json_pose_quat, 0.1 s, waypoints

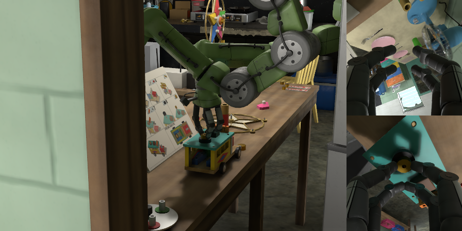R 365 63 136, -4 -11 -99, 94 -34 0, 18, tips 18 -17 146, 18 17 146, -18 5 142, -18 -5 142. L 574 340 323, 68 20 -71, 13 92 38, 25, tips 18 20 147, 18 -21 147, -18 -20 146, -18 20 147. Base. Camera -640 1465 677, 61 -74 -27, -77 -63 -1
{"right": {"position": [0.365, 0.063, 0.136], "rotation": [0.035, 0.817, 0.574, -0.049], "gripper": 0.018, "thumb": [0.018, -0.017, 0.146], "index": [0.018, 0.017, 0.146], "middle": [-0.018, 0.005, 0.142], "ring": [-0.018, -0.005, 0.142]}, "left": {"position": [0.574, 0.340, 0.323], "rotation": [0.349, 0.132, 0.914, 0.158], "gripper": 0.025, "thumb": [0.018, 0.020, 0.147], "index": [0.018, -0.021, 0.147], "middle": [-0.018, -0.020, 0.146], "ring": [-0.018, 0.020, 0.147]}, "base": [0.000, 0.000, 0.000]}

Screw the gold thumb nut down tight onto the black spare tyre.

{"right": {"position": [0.362, 0.064, 0.136], "rotation": [0.029, 0.866, 0.496, -0.051], "gripper": 0.003, "thumb": [0.018, 0.006, 0.135], "index": [0.018, -0.017, 0.129], "middle": [-0.018, -0.014, 0.130], "ring": [-0.018, 0.015, 0.130]}, "left": {"position": [0.574, 0.339, 0.323], "thumb": [0.018, 0.021, 0.146]}}
